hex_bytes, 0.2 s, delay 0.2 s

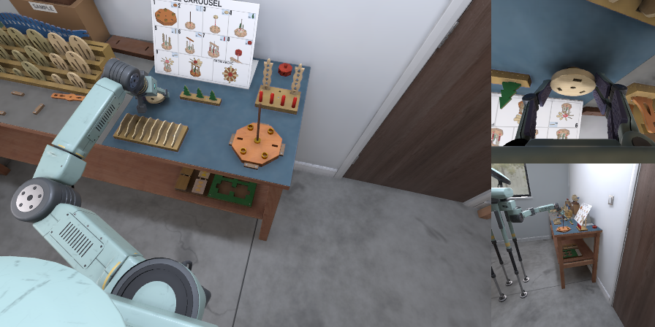R -332 656 683, -1 83 56, -100 0 -1, 73. Base. Camera 1541, 0 86 51, 100 0 0

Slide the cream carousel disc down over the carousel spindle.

7ED7FB7DF800800800799800800800
